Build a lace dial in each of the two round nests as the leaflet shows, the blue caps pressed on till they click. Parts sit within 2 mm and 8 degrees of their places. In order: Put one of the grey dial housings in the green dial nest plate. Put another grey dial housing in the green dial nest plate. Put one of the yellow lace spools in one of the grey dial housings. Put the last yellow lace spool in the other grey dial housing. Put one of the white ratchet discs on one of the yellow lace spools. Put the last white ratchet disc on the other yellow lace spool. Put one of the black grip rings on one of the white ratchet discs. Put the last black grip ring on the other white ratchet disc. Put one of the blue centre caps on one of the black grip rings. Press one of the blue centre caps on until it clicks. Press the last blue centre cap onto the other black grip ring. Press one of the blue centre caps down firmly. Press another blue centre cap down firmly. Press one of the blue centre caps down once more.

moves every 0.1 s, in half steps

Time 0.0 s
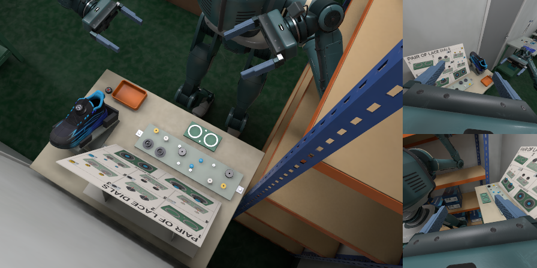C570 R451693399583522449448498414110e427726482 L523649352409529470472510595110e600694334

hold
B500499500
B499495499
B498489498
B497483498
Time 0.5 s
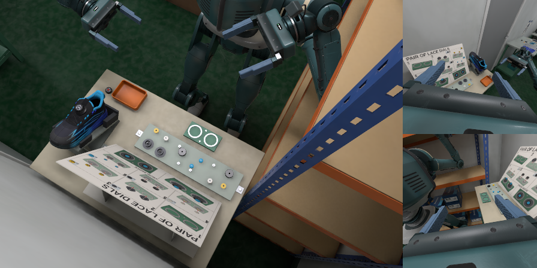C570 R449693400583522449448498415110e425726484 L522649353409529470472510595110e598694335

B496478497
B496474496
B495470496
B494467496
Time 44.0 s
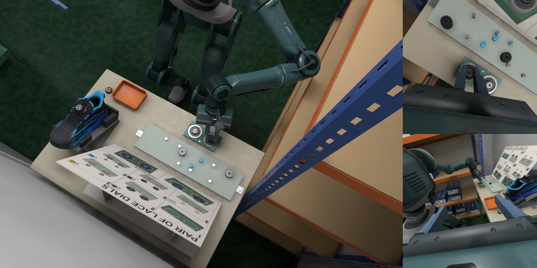C570 R408693435581522445444498417110e388726520 L515744333494591458401500515017e587707383

L500510500
L500510500
L500508500
L500508500
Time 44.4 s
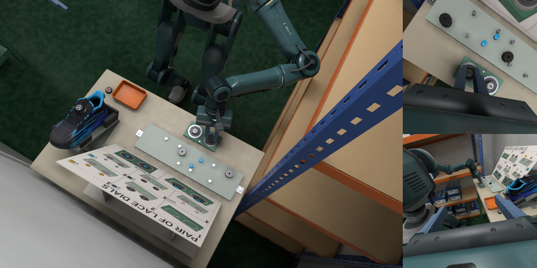C570 R408693435581522445444498417110e388726520 L515746333494591458401500515017e587707384

hold
hold
hold
L500500500500500500510
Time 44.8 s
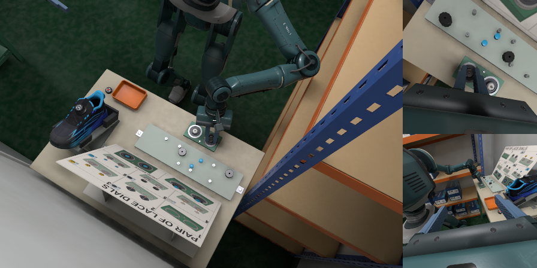C570 R408693435581522445444498417110e388726520 L515746333494591458401500515017e587708384

hold
hold
hold
L500494500
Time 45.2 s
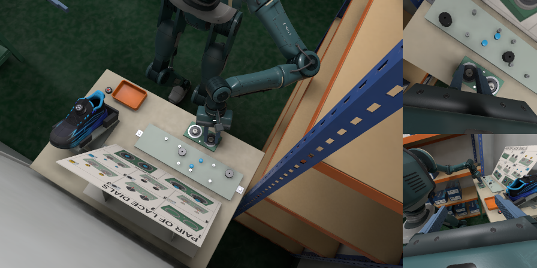C570 R408693435581522445444498417110e388726520 L515746333494591458401500515027e587708384

L500484500
L490474497500502500500
L476468490500506500500
L452474478502514499515
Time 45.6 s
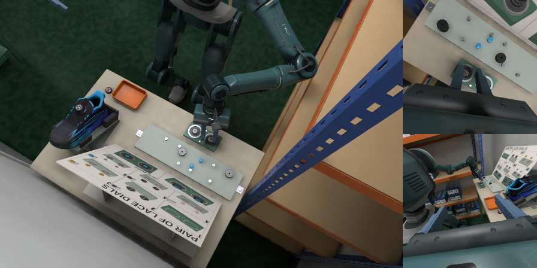C570 R408693435581522445444498417110e388726520 L512741332493591459402500518028e584707382

L424486466503524498500
L410496461504530499500
L413500464503532500500
L433508472500524500500
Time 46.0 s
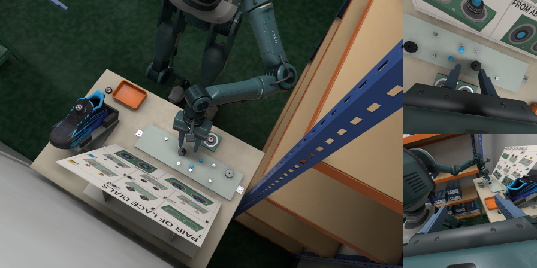C570 R408693435581522445444498417110e388726520 L494740324485592464407500538042e569711374

L457518481500512500500
L479518491
hold
hold
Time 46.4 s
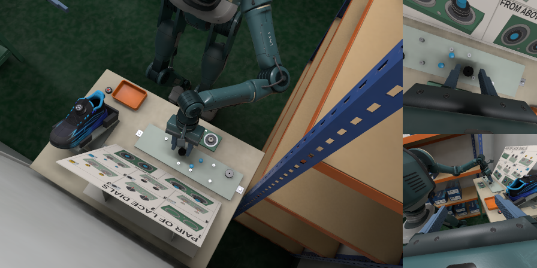C570 R408693435581522445444498417110e388726520 L490743323484592465409500541042e563712373

hold
hold
L500516500
L500530500
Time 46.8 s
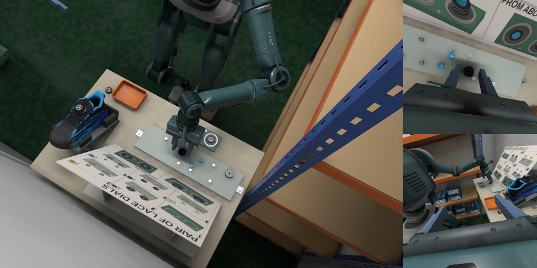C570 R408693435581522445444498417110e388726520 L490745323484592465409500540042e563712373

L500532500
L500524500
L501516502
hold
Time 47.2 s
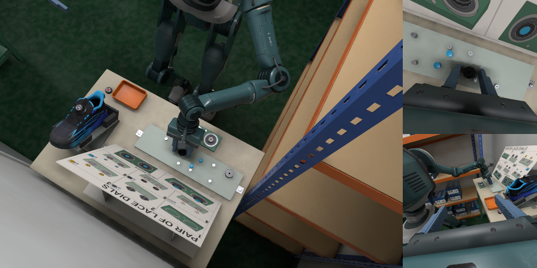C570 R408693435581522445444498417110e388726520 L490750323484592465409500540042e564714374

hold
L500498500500500500483
hold
hold
hold
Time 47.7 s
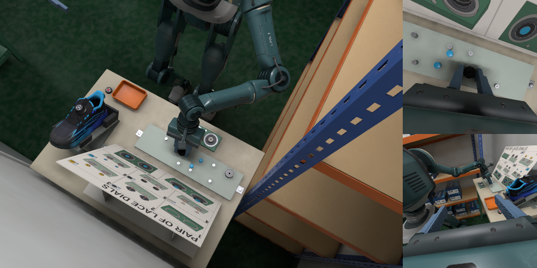C570 R408693435581522445444498417110e388726520 L490749323484592464409500540029e564714375

hold
hold
L499500498500500500495
hold
L500500500
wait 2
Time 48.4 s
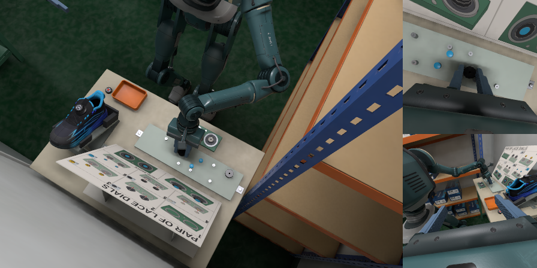C570 R408693435581522445444498417110e388726520 L490749323484592464409500540028e564714374

L500492500
L501482502
L505462507
L510450517500504500500
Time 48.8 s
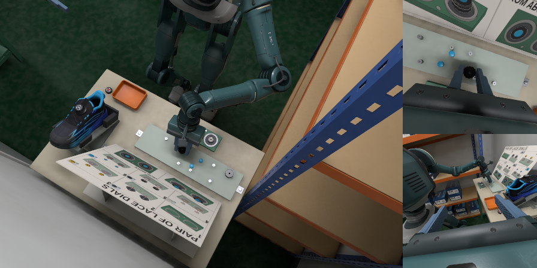C570 R408693435581522445444498417110e388726520 L491744324484592464409500541028e564713374

L525460546500516500500
L540482573500528500500
L542498576500532500500
L534506564502528499500
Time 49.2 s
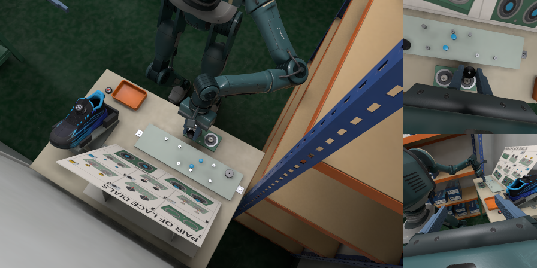C570 R408693435581522445444498417110e388726520 L498740337478592467418501557028e577709378

L520514542503516500500
L511520522
L506516508
L502506503
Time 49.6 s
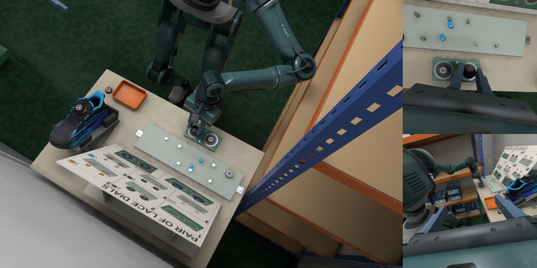C570 R408693435581522445444498417110e388726520 L500743342476592469421500561028e583708381

hold
hold
L500502500
L500504500
L500508500
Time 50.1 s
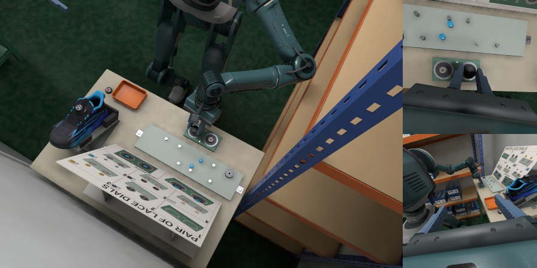C570 R408693435581522445444498417110e388726520 L500743342476592469421500561028e583708381

L500510500
L498512501
L498514501
L500514500
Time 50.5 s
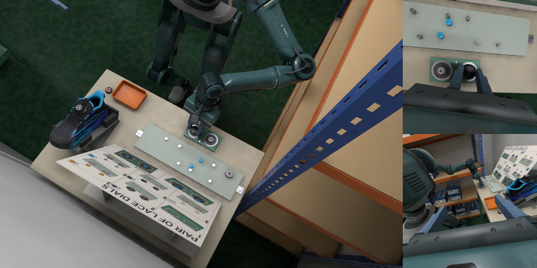C570 R408693435581522445444498417110e388726520 L500745342476592469421500561028e583708381

L503516500
hold
L499508498
hold
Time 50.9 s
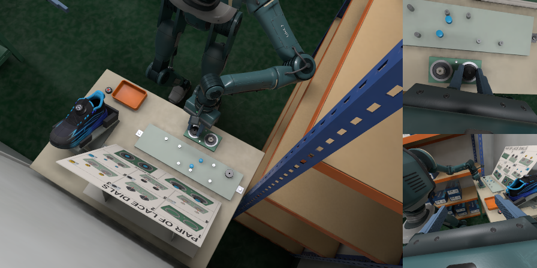C570 R408693435581522445444498417110e388726520 L500747342476592469421500561028e583709382

L500500500
L500500500500500500511
hold
L500500500
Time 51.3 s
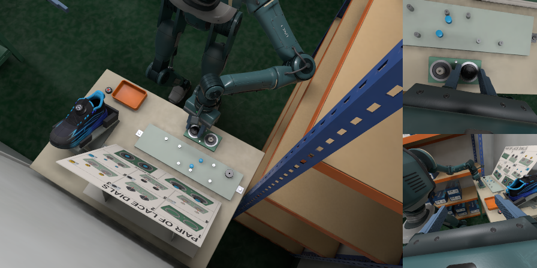C570 R408693435581522445444498417110e388726520 L500748342476592469421500561039e583709382

hold
hold
L500492500
L500482500
L506470491500498500500
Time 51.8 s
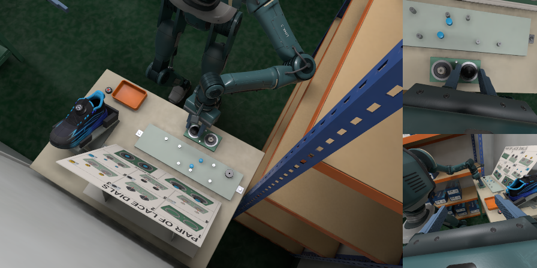C570 R408693435581522445444498417110e388726520 L500745342476592469421500561039e583708382

L515462480500494500503
L534470458500484500500
L552486436499472498500
L563498420500464500500
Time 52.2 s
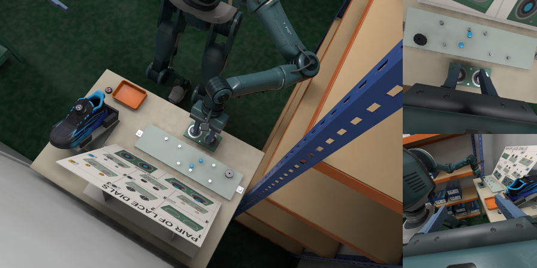C570 R408693435581522445444498417110e388726520 L509740331481592465412500548042e585705381

L567500415498462501500
L569500414497462500500
L569500414497462500500
L563500423497464500500
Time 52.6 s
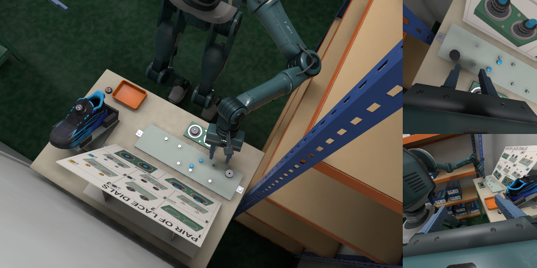C570 R408693435581522445444498417110e388726520 L523740313491592461402500522042e586703380

L554502434498464501500
L540508452500476500500
L524518468499490498500
L511518485
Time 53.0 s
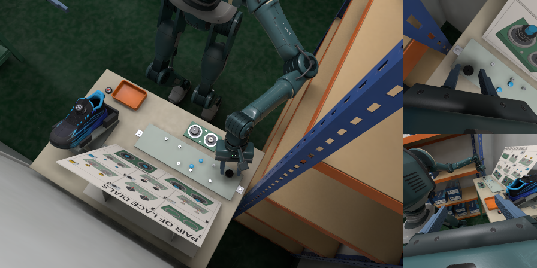C570 R408693435581522445444498417110e388726520 L530742304497591460400500508042e583704379

hold
L500502500500500500500
hold
hold
L498510501
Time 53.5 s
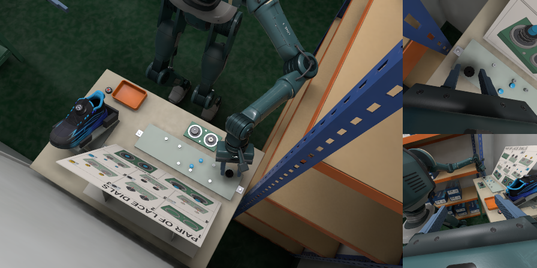C570 R408693435581522445444498417110e388726520 L531743303497591459400500508042e583704379

L497524502
L497532502
L498528501
L500518500
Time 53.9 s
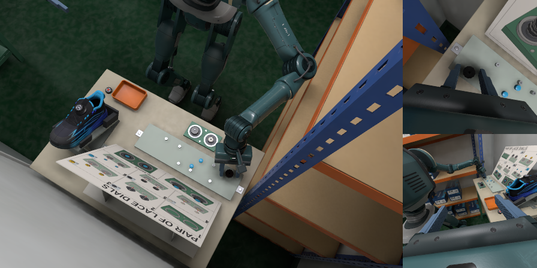C570 R408693435581522445444498417110e388726520 L530749304497591460400500508042e583706380

hold
hold
L500500500500500500482
hold
hold
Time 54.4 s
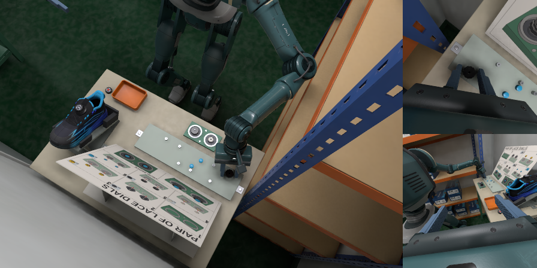C570 R408693435581522445444498417110e388726520 L530749304497591460400500508032e583706380

hold
hold
hold
L499492498500500500495
L498482501
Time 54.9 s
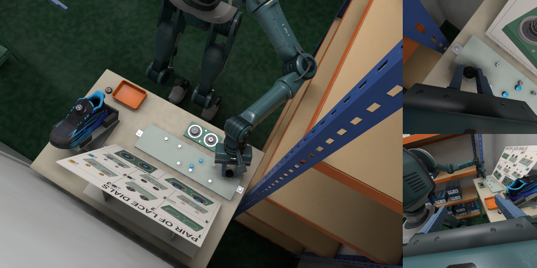C570 R408693435581522445444498417110e388726520 L530748304497591460400500508028e583706380

L496462508
L491448519
L476460549500494500500
L459482581500490500500
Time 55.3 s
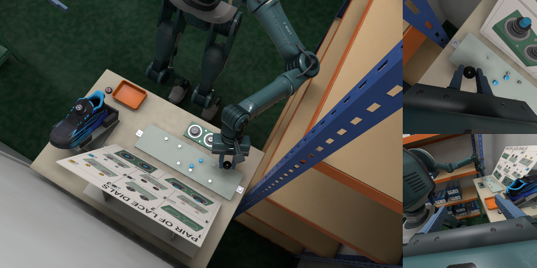C570 R408693435581522445444498417110e388726520 L526740311498591459400500505028e584704380

L451496596500488500500
L451500596500488500500
L458504582503490500500
L468506562503492500500
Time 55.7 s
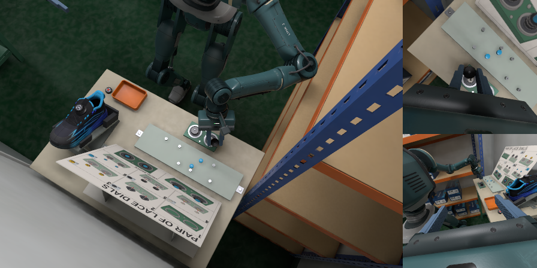C570 R408693435581522445444498417110e388726520 L517740330501591459400500497028e584706381

L481514538
L489520523
L497514510
hold
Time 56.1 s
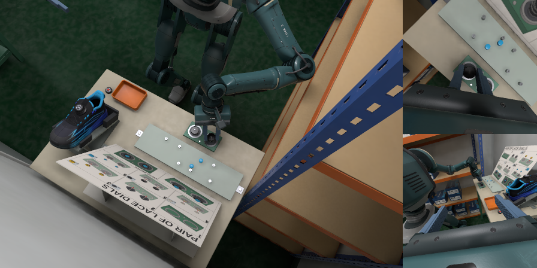C570 R408693435581522445444498417110e388726520 L515743334502591459400500496028e583708381

hold
L499504498
L499506498
L500508500
L500508500
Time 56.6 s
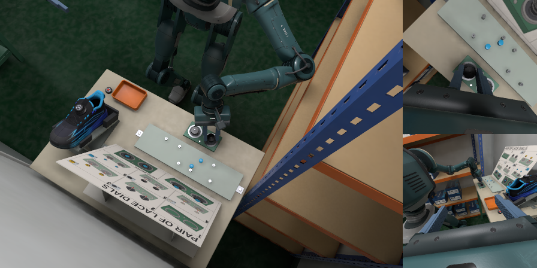C570 R408693435581522445444498417110e388726520 L515744334501591460400500496028e583709381

L500512500
L500514500
L500514500
L500512500
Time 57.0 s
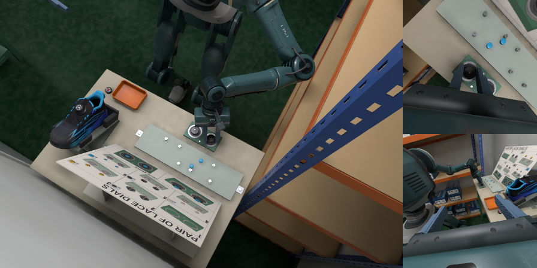C570 R408693435581522445444498417110e388726520 L515746334502591459400500496028e583709382

L500508500
hold
hold
hold
L500500500500500500511
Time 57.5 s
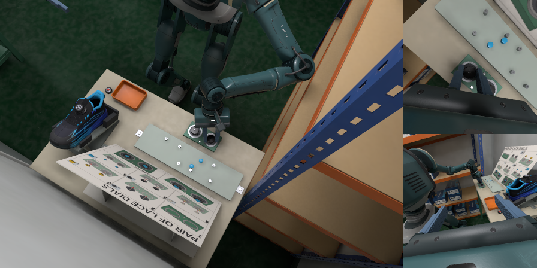C570 R408693435581522445444498417110e388726520 L515747334501591459400500496028e583710382

hold
hold
hold
L500494500
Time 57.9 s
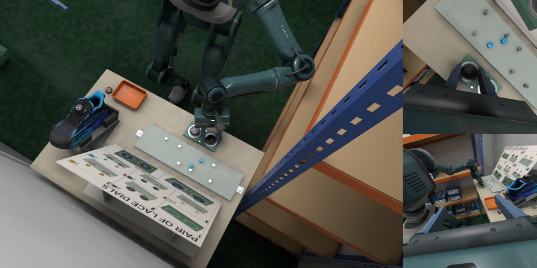C570 R408693435581522445444498417110e388726520 L515747334501591459400500496039e583710382

L500484500
L497472495
L491464487498504501500
L481468470496512501488
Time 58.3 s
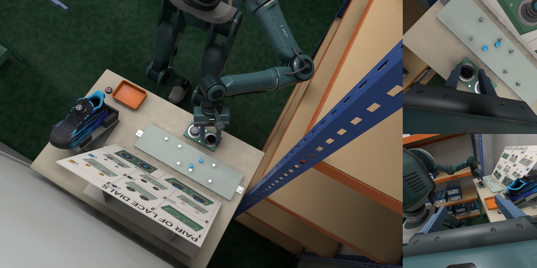C570 R408693435581522445444498417110e388726520 L514741332500591459400500498039e582709381

L467482450493522500500
L455494437490528500500
L450498430488532501500
L452498433488532501500
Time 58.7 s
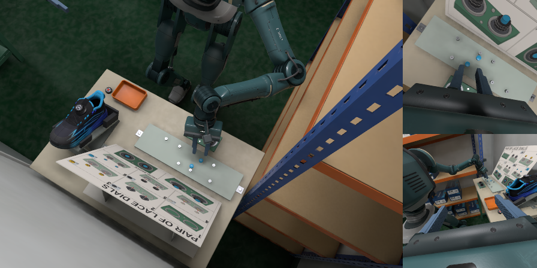C570 R408693435581522445444498417110e388726520 L504740318491588454402500519027e575709377

L458500441488530501500
L469506456491522501500
L479516471
L490518485498504501500
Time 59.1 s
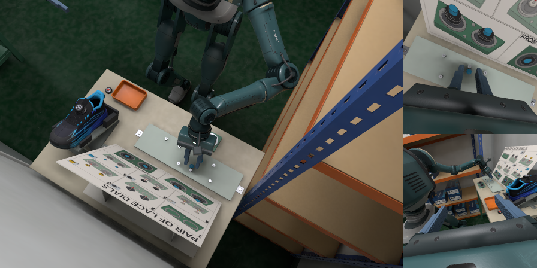C570 R408693435581522445444498417110e388726520 L498742310484586451405500531027e570710374

L495510493
hold
hold
hold
L500516500
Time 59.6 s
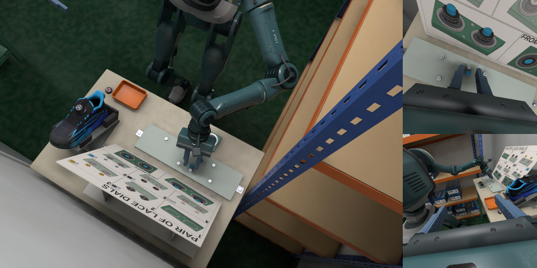C570 R408693435581522445444498417110e388726520 L498743310484586451405500532027e569710375

L498532501
L498534501
L498524501
hold
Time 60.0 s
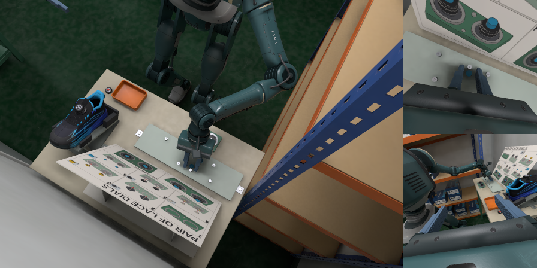C570 R408693435581522445444498417110e388726520 L498749310484586451405500532027e569712376

L500504500
hold
L500500500500500500480
hold
